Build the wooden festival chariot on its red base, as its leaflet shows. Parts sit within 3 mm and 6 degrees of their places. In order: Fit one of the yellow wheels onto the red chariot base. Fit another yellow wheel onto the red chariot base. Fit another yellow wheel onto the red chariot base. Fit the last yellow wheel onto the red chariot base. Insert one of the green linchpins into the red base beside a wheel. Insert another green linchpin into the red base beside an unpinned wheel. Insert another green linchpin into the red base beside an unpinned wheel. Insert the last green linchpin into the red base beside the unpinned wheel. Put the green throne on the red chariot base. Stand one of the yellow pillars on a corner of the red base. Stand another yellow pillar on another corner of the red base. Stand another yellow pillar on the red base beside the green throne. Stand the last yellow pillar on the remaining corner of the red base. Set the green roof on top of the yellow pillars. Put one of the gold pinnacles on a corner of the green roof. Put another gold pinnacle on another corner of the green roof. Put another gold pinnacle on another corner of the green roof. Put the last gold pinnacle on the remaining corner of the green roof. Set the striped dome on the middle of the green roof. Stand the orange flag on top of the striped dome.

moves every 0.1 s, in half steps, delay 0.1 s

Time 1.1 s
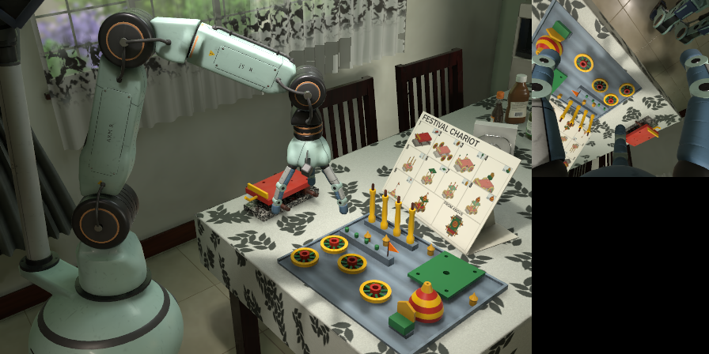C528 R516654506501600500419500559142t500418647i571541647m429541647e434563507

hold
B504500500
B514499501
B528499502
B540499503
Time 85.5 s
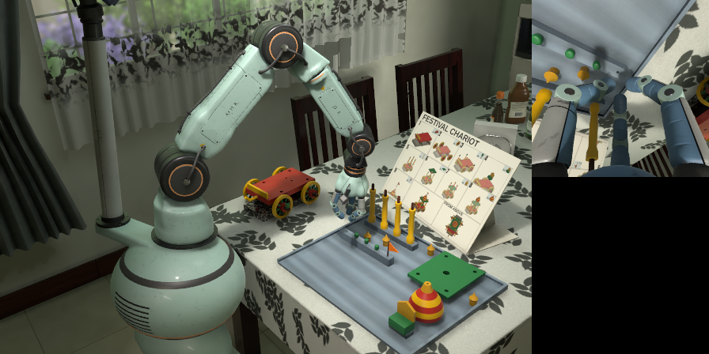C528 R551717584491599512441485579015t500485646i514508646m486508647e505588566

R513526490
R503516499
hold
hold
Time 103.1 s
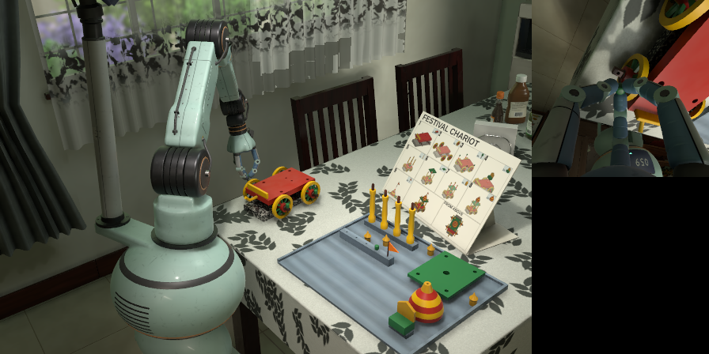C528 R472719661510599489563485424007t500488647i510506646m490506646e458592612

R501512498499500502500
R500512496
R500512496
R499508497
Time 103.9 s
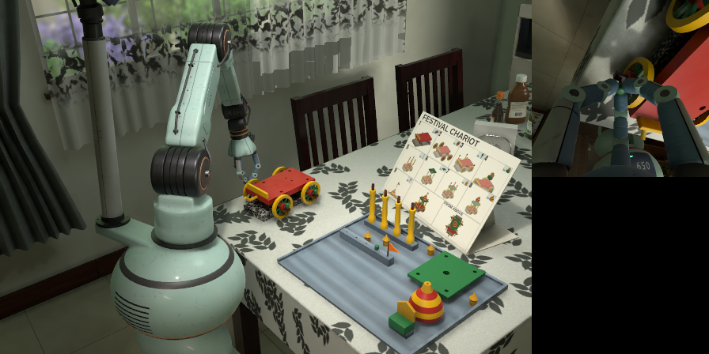C528 R472722661509599489563486424007t500488646i510506646m490506646e458594613

hold
hold
R500504500
R500506500
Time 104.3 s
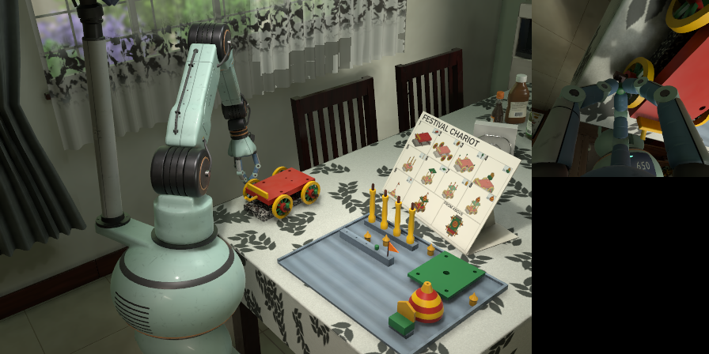C528 R472722661509599489563486424007t500488646i510506646m490506646e459594613

R501508498
R503506499
R500504500
hold
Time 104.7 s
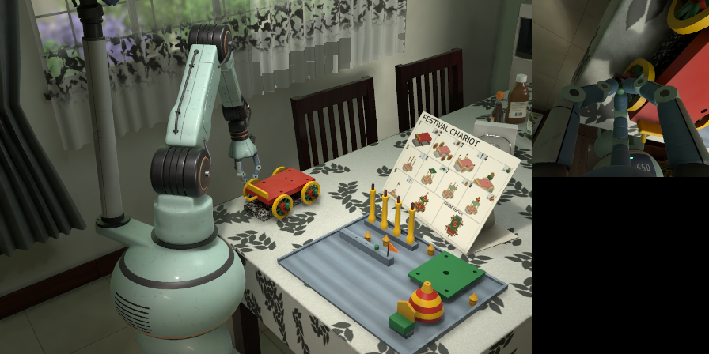C528 R472724661509599489563486424007t500489646i510506646m490506646e459595614

R500500500
hold
hold
Rt500504499i495497498m505496497
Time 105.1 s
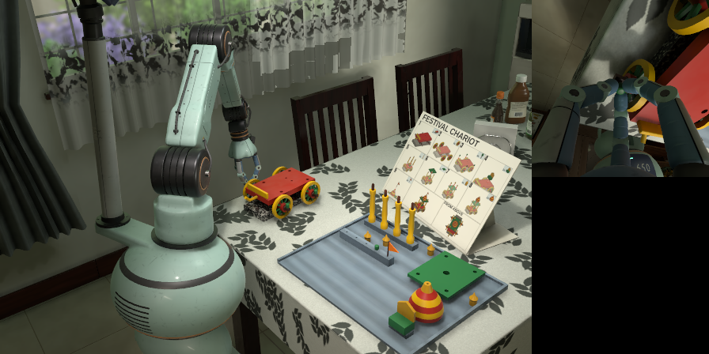C528 R472724661509599489563486424007t500489646i510506646m490506646e459595614

Rt500501499i498499499m502499499
Rt500499500i501501500m499501500
Rt500497500i503502500m497502500
Rt500497500
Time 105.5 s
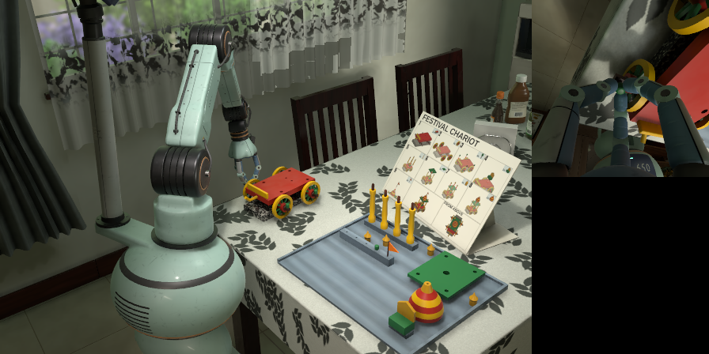C528 R472724661509599489563486424011t500487647i512507647m489507647e459595614

hold
hold
Rm499500500
hold
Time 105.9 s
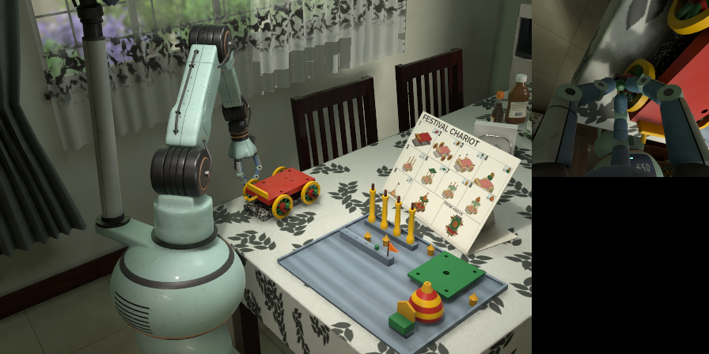C528 R472724661509599489563486424015t500485647i514508647m487508647e459595614

hold
R499488502
R499474502500502500500
R503462499500504500500
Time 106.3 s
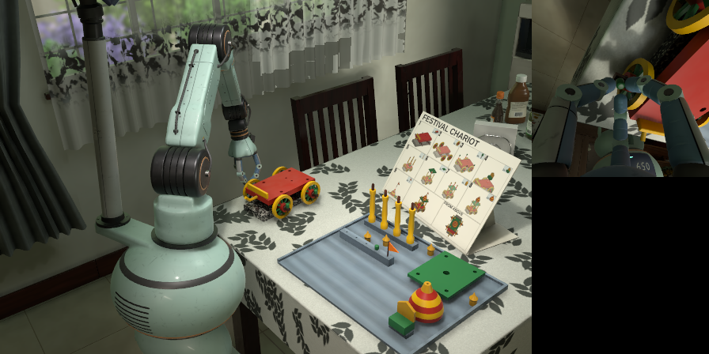C528 R472721661509599489563486424015t500485647i514508647m487508647e458593612

R511458489500508500500
R530468469502516501500
R552482448502526501500
R574488427502536501500
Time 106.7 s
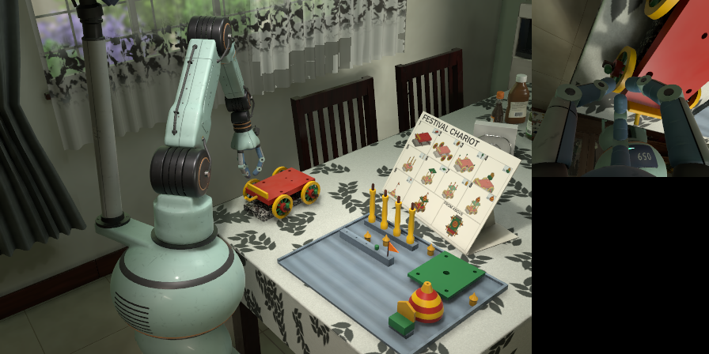C528 R478714655507599489554487417015t500485647i514508647m487508647e462587606

R586488415503542499500
R590490410503544499500
R588490409502544501500
R580494418502540501500
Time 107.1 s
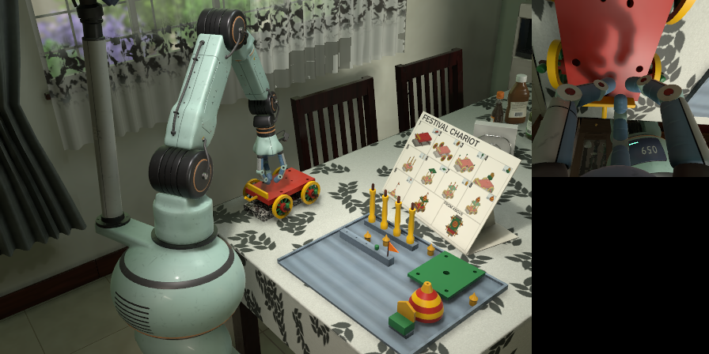C528 R497712635503599490524489403015t500485647i514508647m487508647e471581595

R570498427500536500500
R554500444498526499500
R545500456500522500500
R547500455500524500500
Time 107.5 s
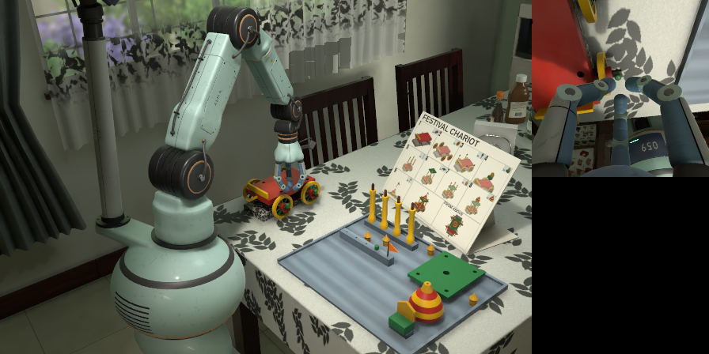C528 R510712622500600490502490400015t500485647i514508647m487508647e478580589

R556502443498528499500
R565502434498532499500
R566502435500532500500
R556502445500528500500
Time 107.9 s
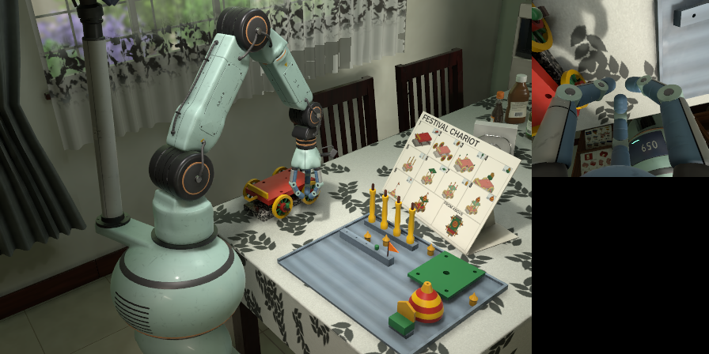C528 R524712609497600491479490403015t500485647i514508647m487508647e485580583

R545500456498522499500
R545500454498522499500
R554504444498526499500
R566506435498532499500
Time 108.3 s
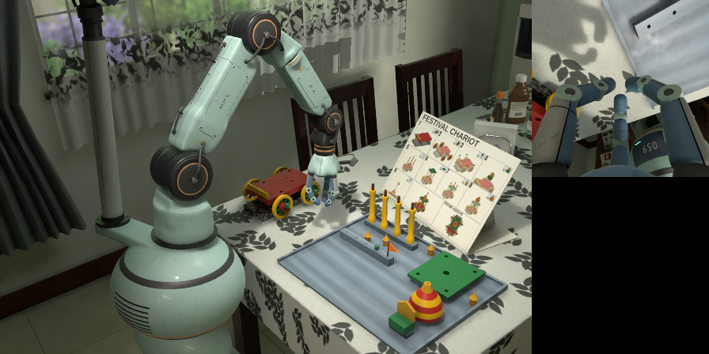C528 R534712598495599491461490408015t500485647i514508647m487508647e491582578

R574506427497536501500
R578508422497538501500
R577510424496538500500
R576510423496538500500
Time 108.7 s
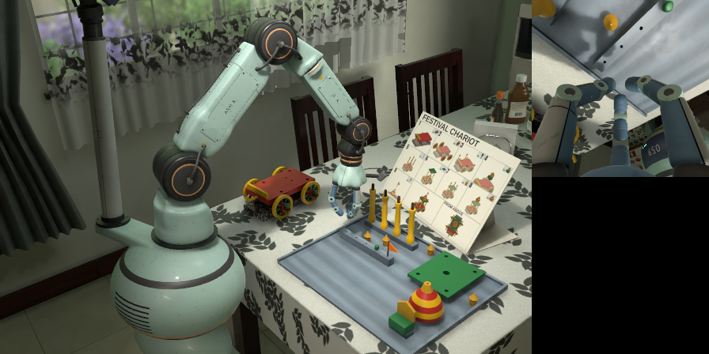C528 R551714581491599491437488423015t500485647i514508647m487508647e502587570

R573512424498536499500
R560516439498530499500
R545522456496522498500
R525526476498512499500
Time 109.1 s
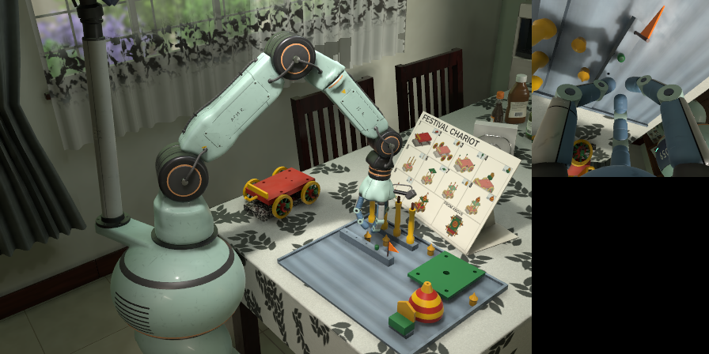C528 R564717567489599492421486440015t500485647i514508647m487508647e511594563

R510524491498504499500
R502516496
hold
hold
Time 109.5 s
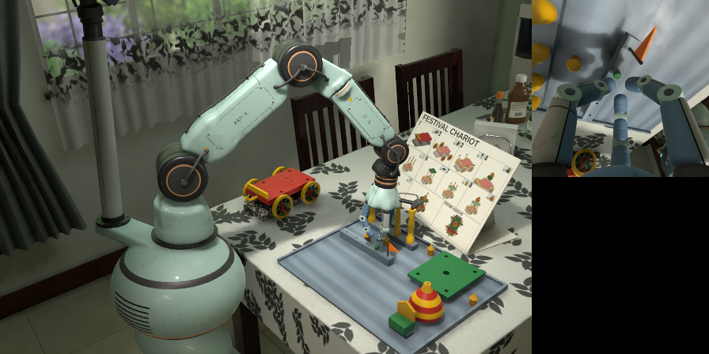C528 R566721566489599492420486442015t500485647i514508647m487508647e514596563

hold
R502508501t500497500i502501500m498501500
R504516502
R502528501
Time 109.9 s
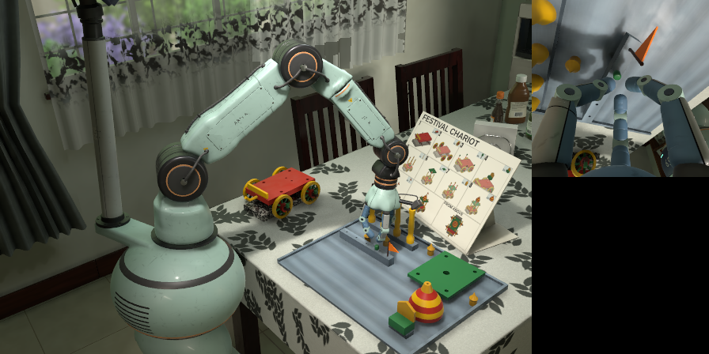C528 R566723566489599492420486442018t500483647i515508647m486509646e514598563

R502536501
R502532501
R500522500
R500510500
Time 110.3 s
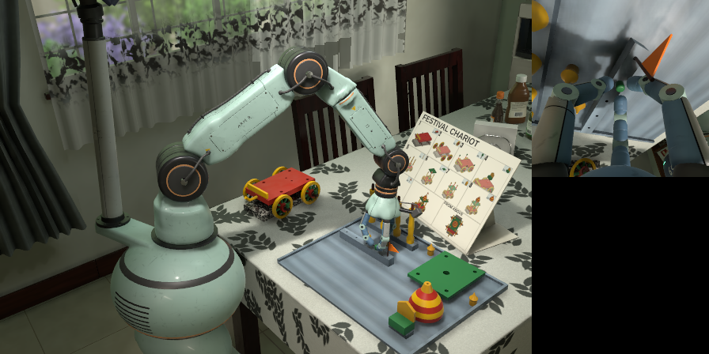C528 R566729566489599492420486442020t500482647i515509647m485509647e517602564

R500504500
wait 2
Rt500505500i495498500m504497500
hold
Rt500505500i495498500m504497500
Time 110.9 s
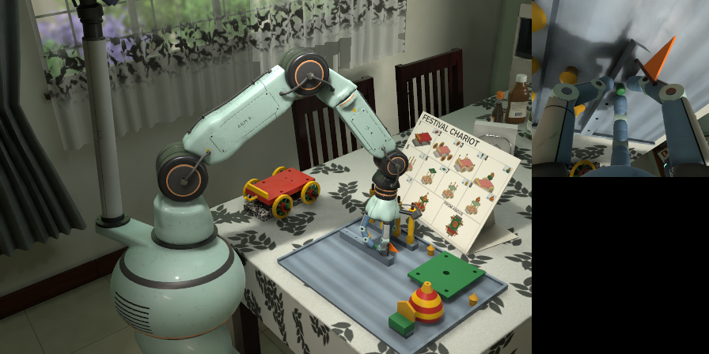C528 R566730566489599492420486442016t500484647i514508647m486508647e517602564

Rt500505500i495497500m505498500
Rt500505500i495497500m505498500
Rt500501499i499499499m502499499
Rt500503498i494496496m506496496
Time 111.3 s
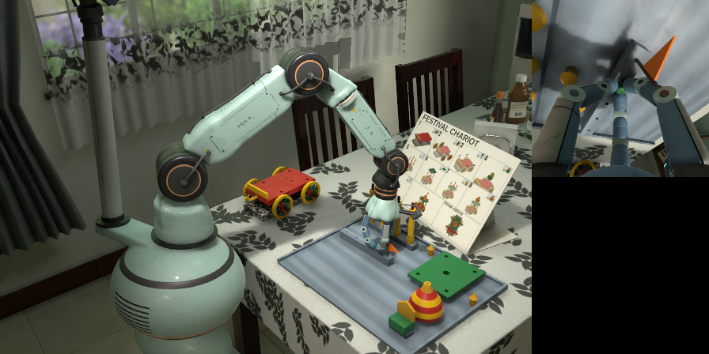C528 R566729566489599492420486442008t500488647i510507648m489506648e517602564

Rt500505496i492495494m508495494
R500500500m507496495
R500492500i493496496m506497496
R500482500t500505498
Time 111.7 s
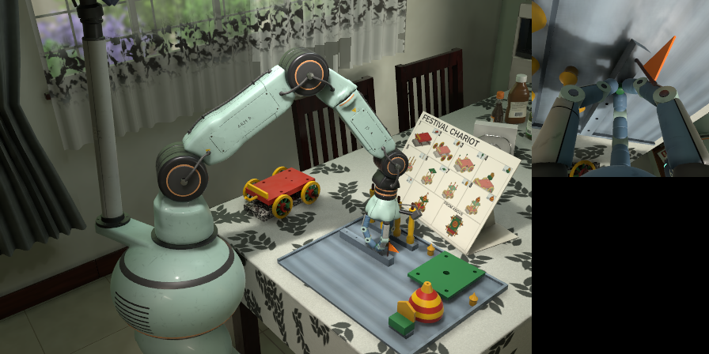C528 R566729566489599492420486442007t500488646i510506646m490505646e517602564

R500472500i494497497
R500466500
R500470500
R500478500
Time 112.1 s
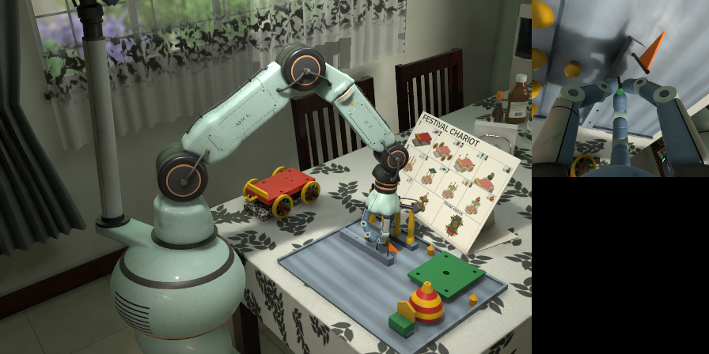C528 R566723566489599492420486442007t500488646i510506646m489506646e514597563

hold
hold
R500500500
hold
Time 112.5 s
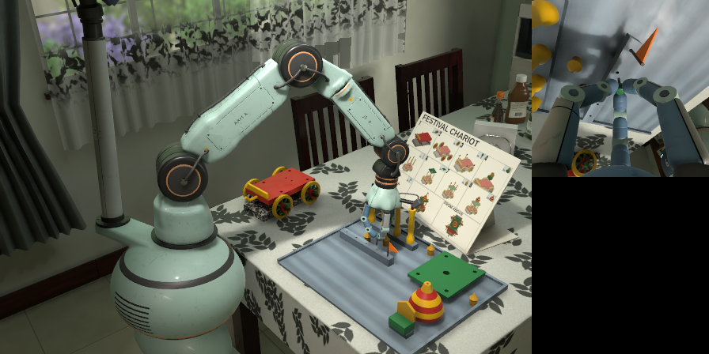C528 R566721566489599492420486442007t500488646i510506646m489506646e514597563

R499498502502498501500
R495490507502496501500
R490478513500494500500
R481458529501488498500
R472440547501482498500
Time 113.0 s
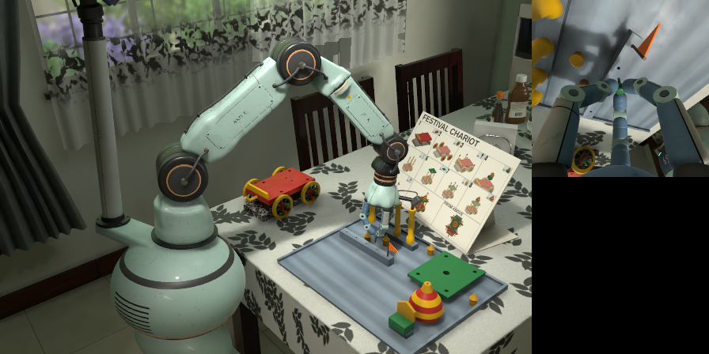C528 R565718569489599492422487438007t500488646i510506646m489506646e510593564

R459430567503474499500
R449430585503466499500
R442440597503460499500
R437456604503458499500
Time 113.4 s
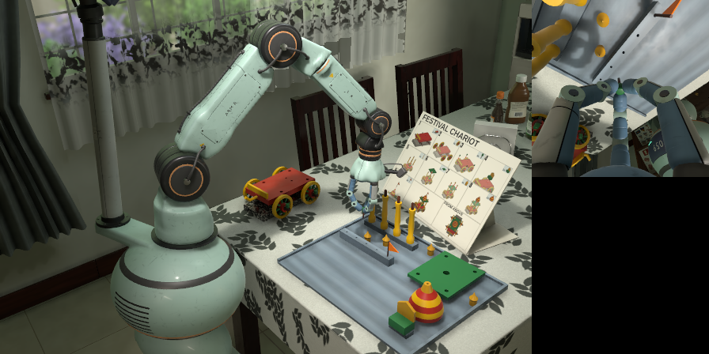C528 R555703584493599491438489423007t500488646i510506646m489506646e497582571

R433474608501456498500
R431486612501454498500
R431494614502452501500
R432496610502454501500
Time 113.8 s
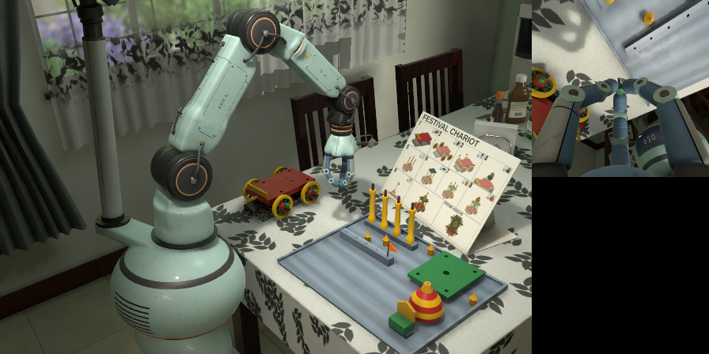C528 R540698608498599490467490406007t500488646i510506646m489506646e486579579

R431498612501454498500
R431498612501456498500
R431498612500454500500
R434498611500454500500
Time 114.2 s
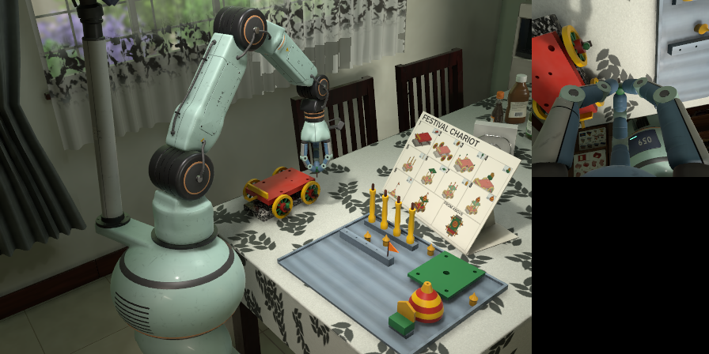C528 R525697633503599490501490401007t500488646i510506646m489506646e479581590

R433498613498454499500
R431500612498456499500
R432508610498456499500
R439522600498458499500
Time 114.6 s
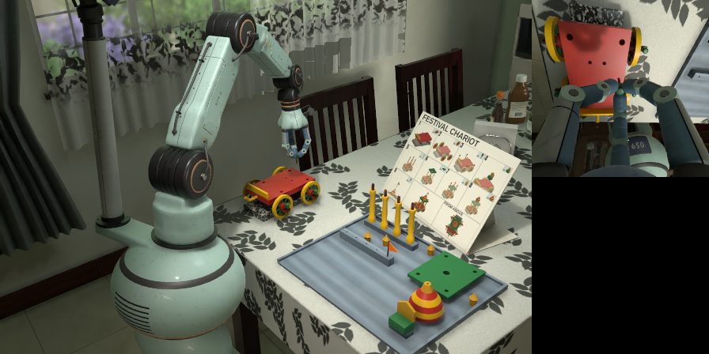C528 R510697658508599489535487407007t500488646i510506646m489506646e472587602

R446544588498464499500
R452564578498470499500
R464570559499476497500
R473570545501480498500
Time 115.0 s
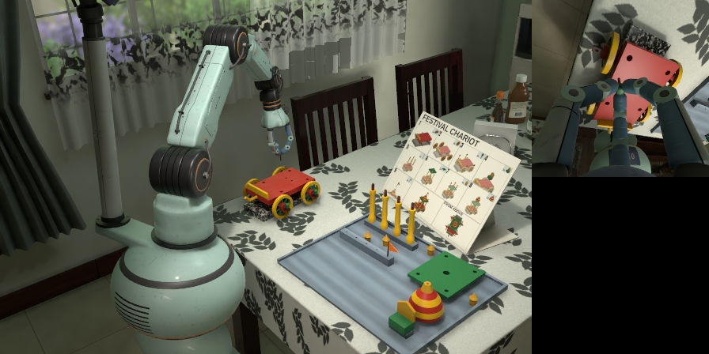C528 R499707676512599489558484420007t500488646i510506646m489506646e468600615

R484554524i493497497m506496498
R494536508502496501500
R502516501
hold
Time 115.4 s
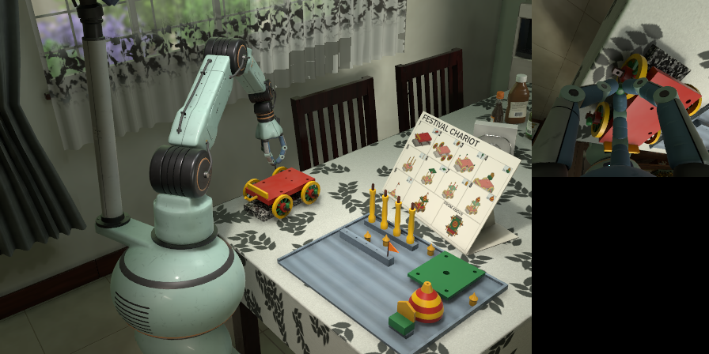C528 R496717681513599490564484424007t500488646i509506647m489505647e468606619

R500500500
hold
R500502500
R501506503496502500500
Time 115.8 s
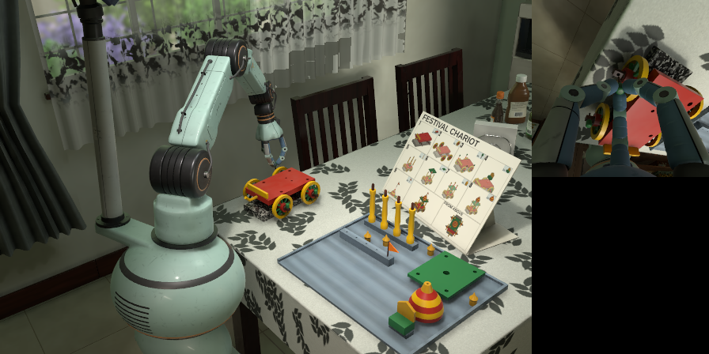C528 R496718681513599490563485424007t500488646i509506647m489505647e468606619

R503508503490502502500
R502510501490502502500
R502512496
R500512496500500500500
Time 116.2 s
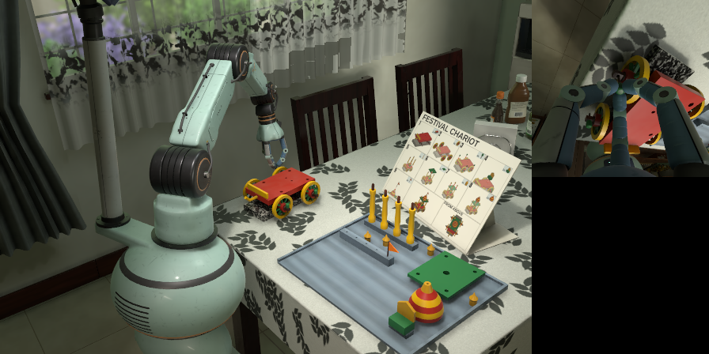C528 R496720681511598485563481424007t500488646i509506647m489505647e468611621

R500512496
R499508497i494496496m507497496
hold
hold
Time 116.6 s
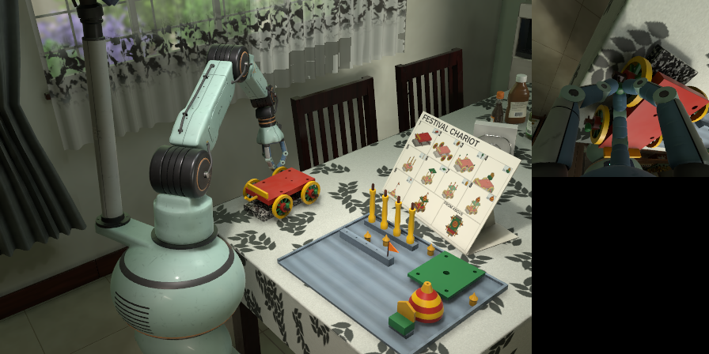C528 R496721681511598485563481424007t500488646i509506646m489505647e469611621

R500500500
hold
hold
hold
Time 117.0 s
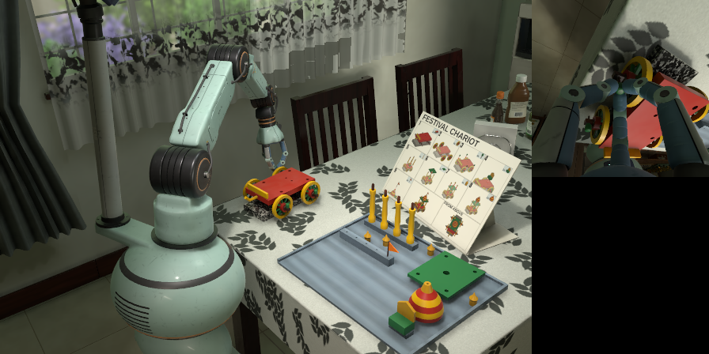C528 R496721681511598485563481424007t500488646i510506646m489505646e469611621

R500504500
R502508501
R503510499
R501510498
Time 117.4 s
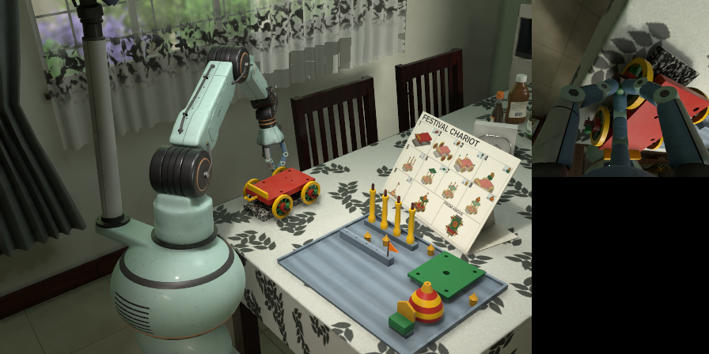C528 R496723681511598485563481424007t500488646i510506646m489505646e469612622

R500506500
hold
hold
hold
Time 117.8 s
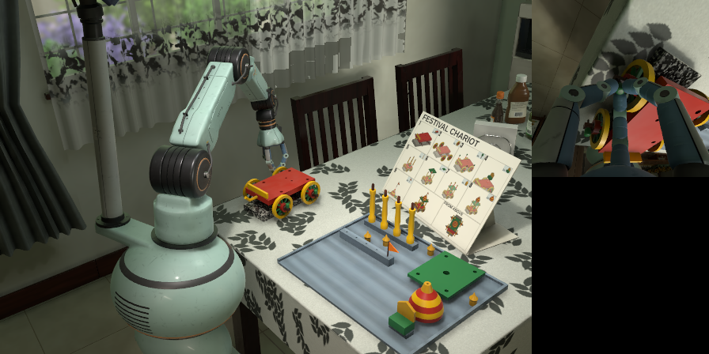C528 R496724681511598485563481424007t500488646i510506646m489505646e469612622

Ri494496497
Rt500502499i497498499m503499499
Rt500499500i501500500m499500500
Rt500497500i502501500m498501500
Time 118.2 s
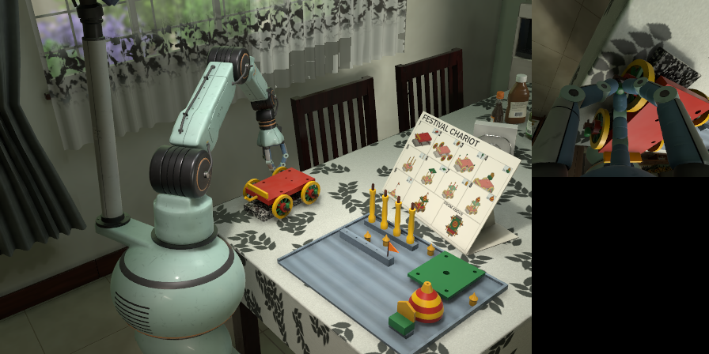C528 R496724681511598485563481424008t500488646i510506647m489506647e469612622

Rm498501500
Ri502501500
Rm499501500
Rt500499500m499501500
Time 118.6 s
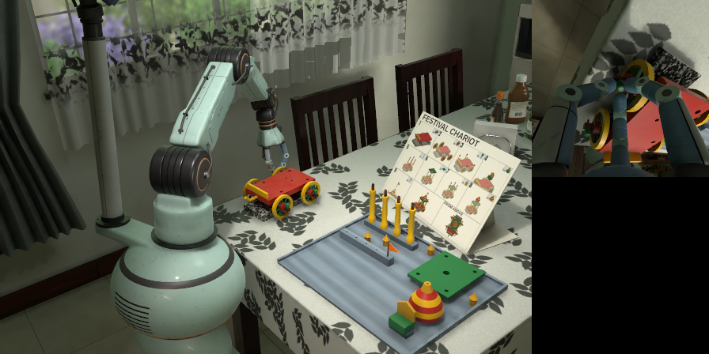C528 R496724681511598485563481424013t500485646i512507647m487507647e469612622

Ri501501500
hold
hold
R500494500
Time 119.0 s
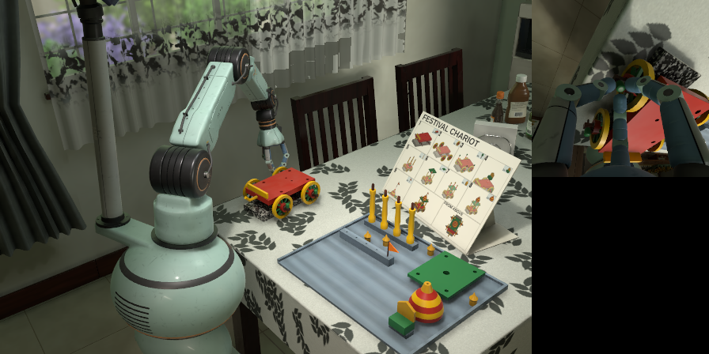C528 R496724681511598485563481424015t500485646i513508647m486507647e469612622

R499484502
R496470505
R495464507
R496470505
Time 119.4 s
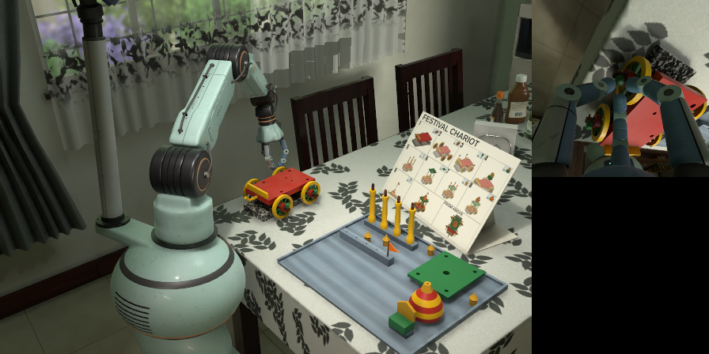C528 R495718682511598485563482424015t500484646i513508647m486507647e468610621

R497478503
hold
R500498500
R500500500
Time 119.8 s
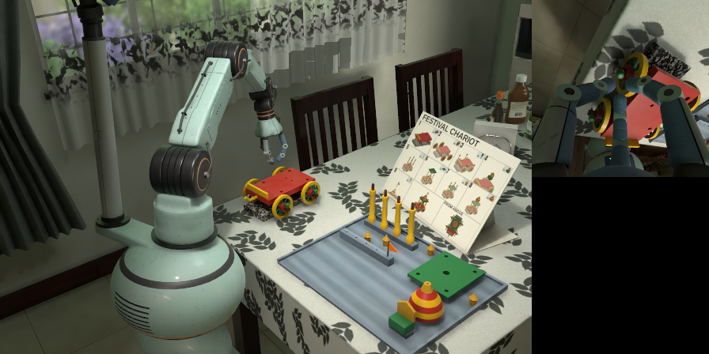C528 R495715682511598485563481424015t500484646i513508647m486507647e468608620

hold
R501500498t500494500i506503500m495504500
R505500487t500482500i516509500m485509500
R512496472t500479500i518510500m482511500
R520492448502500501500
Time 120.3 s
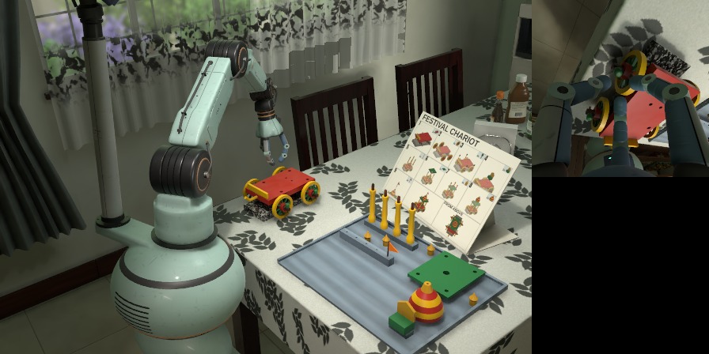C528 R496715679511598485563481424041t500470647i524514647m476514647e468606619

R530492424t500493500
R538488399502500501500
R544486384503502503500
R548486375503502503500
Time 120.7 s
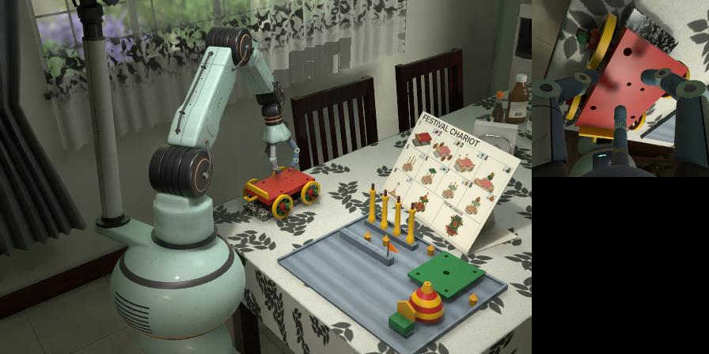C528 R504713658510599488562484424058t500463647i532518647m468519647e473593607

R548486375
R546488376501500503500
R545490378501502503500
R547490379501502503500
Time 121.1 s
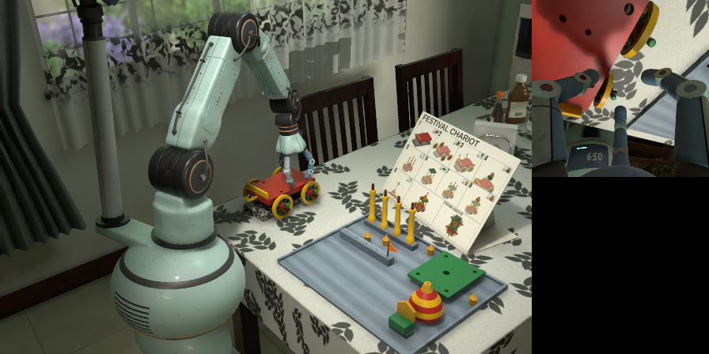C528 R515710630508599490562487423058t500463647i532518647m468519647e477582592

R544492384501502503500
R537494401
R531496420502500501500
R527498431
